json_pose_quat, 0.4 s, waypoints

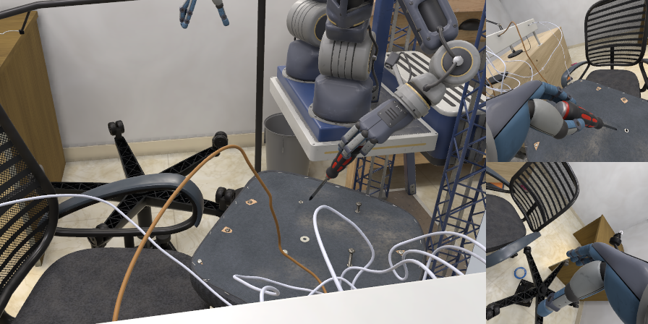R 521 8 951, 0 0 -100, 100 0 0, 81, tips 13 -10 103, 18 89 104, 3 90 105, -11 90 102. L 315 482 847, 29 -40 -87, -83 -56 -2, 22, tips 13 -20 104, 20 -54 105, 6 -55 105, -8 -36 48. Camera 651 1224 1289, -16 -84 -51, -98 18 1
{"right": {"position": [0.521, 0.008, 0.951], "rotation": [0.000, -0.707, -0.707, 0.001], "gripper": 0.081, "thumb": [0.013, -0.010, 0.103], "index": [0.018, 0.089, 0.104], "middle": [0.003, 0.090, 0.105], "ring": [-0.011, 0.090, 0.102]}, "left": {"position": [0.315, 0.482, 0.847], "rotation": [0.111, 0.854, -0.454, 0.229], "gripper": 0.022, "thumb": [0.013, -0.020, 0.104], "index": [0.020, -0.054, 0.105], "middle": [0.006, -0.055, 0.105], "ring": [-0.008, -0.036, 0.048]}}

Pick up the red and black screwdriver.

{"right": {"position": [0.521, 0.007, 0.951], "rotation": [0.000, -0.707, -0.707, 0.000]}, "left": {"position": [0.348, 0.428, 0.891], "rotation": [0.023, 0.878, -0.471, 0.075], "gripper": 0.007, "thumb": [0.015, -0.042, 0.097], "index": [0.019, -0.045, 0.102], "middle": [0.005, -0.042, 0.100], "ring": [-0.008, -0.036, 0.047]}}
